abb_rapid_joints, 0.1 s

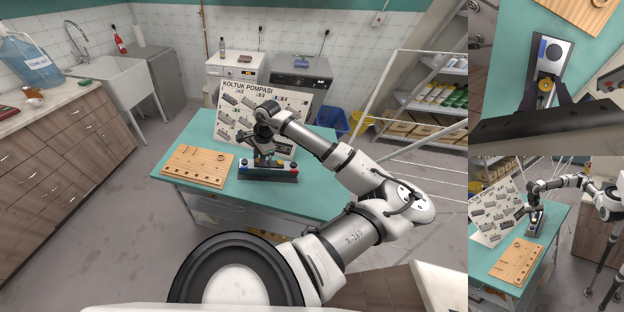R joints 70 89 -84 117 -88 96 -68, 667 -91 966, 0 0 -100, 91 41 0, 33. Torso joints 673. Camera 248 2 1462, 66 1 -75, 2 -100 0
MoveAbsJ [70.2,88.6,-83.7,116.7,-88.3,96.2,-67.7], vmax, fine, tool0;
g_MoveTo 33.1;
Set_torso [673.5];

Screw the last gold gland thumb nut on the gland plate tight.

MoveAbsJ [70.0,87.5,-83.5,116.7,-89.1,97.0,-97.6], vmax, fine, tool0;
Set_torso [676.5];
